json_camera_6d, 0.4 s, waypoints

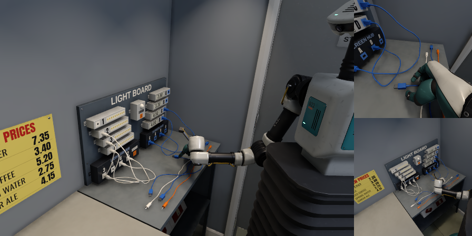R 29 200 1276, -55 61 57, 53 -27 81, 14, tips 15 26 124, 15 67 125, 7 43 74, -10 40 66, -22 39 59. Base. Camera 701, 6 -92 -38
{"arm": {"position": [0.029, 0.200, 1.276], "rotation": [-0.646, -0.745, 0.169, 0.526, -0.274, 0.805], "gripper": 0.014, "thumb": [0.015, 0.026, 0.124], "index": [0.015, 0.067, 0.125], "middle": [0.007, 0.043, 0.074], "ring": [-0.010, 0.040, 0.066], "little": [-0.022, 0.039, 0.059]}, "base": [0.000, 0.000, 0.000]}

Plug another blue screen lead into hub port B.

{"arm": {"position": [0.013, 0.203, 1.293], "rotation": [-0.740, -0.673, -0.018, 0.277, -0.328, 0.903], "gripper": 0.014, "thumb": [0.014, 0.026, 0.124], "index": [0.015, 0.068, 0.125], "middle": [0.007, 0.043, 0.074], "ring": [-0.010, 0.040, 0.066], "little": [-0.022, 0.039, 0.060]}, "base": [0.000, 0.000, 0.000]}
